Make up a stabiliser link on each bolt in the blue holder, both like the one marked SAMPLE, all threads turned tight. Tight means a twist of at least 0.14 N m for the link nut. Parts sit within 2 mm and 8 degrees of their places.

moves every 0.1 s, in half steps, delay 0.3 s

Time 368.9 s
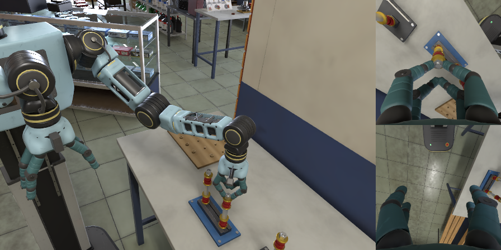C534 R440603353500600500574500567112t519434631i519566631m481566631r481434631e373561319 L540657392500600500404500530011t519514630i519486630m481496630r481506630e479615437

L502498496500544500500
L502498496499544498500
L501498497499534498500i501534479m500531477
Li501534479
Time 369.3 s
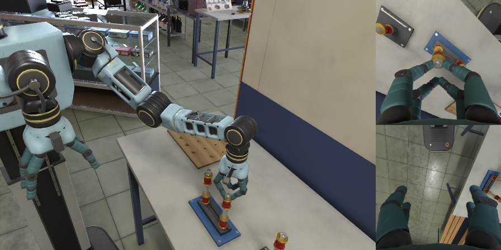C534 R440603353500600500574500567112t519434631i519566631m481566631r481434631e373561319 L541657392500600500413500548012t520514630i519486631m481496630r481506630e480613437

Li501534479
Li502534479
Li502534479
Lt498477489i502534479
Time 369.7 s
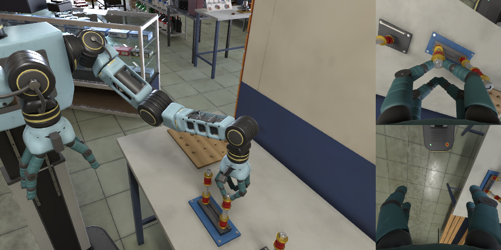C534 R440603353500600500574500567112t519434631i519566631m481566631r481434631e373561319 L542657391500600500420501560012t520514630i519486631m481496630r481506630e481613437

Lt499483492i502527486m500525484r500476485
Lt500494498i501510497m500509496r500491496
Lt500501500i500499500m500499500r500501500
Lt500503500i500497500m500497500r500503500
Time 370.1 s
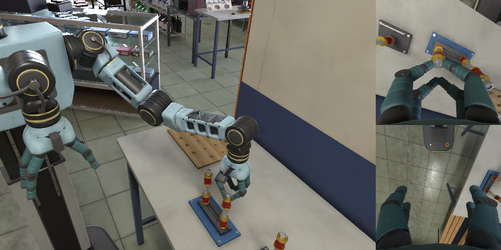C534 R440603353500600500574500567112t519434631i519566631m481566631r481434631e373561319 L542657391500600500420501560012t520514630i519486631m481496630r481506630e481613437

Lt500505500i500495500m500495500r500505500
Lt499508500i500493500m500487500r500511500
Lt499506500
Lt499501500i500498500m500490500r500508500
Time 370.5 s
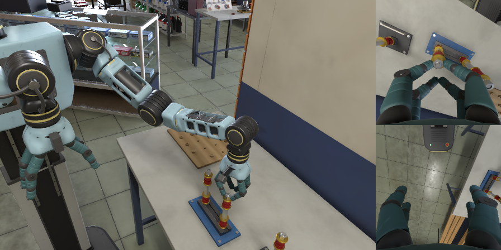C534 R440603353500600500574500567112t519434631i519566631m481566631r481434631e373561319 L542656391500600499421501561016t520516631i519484631m481493631r481508631e481613437

Li500501500
Lr500502500
hold
hold
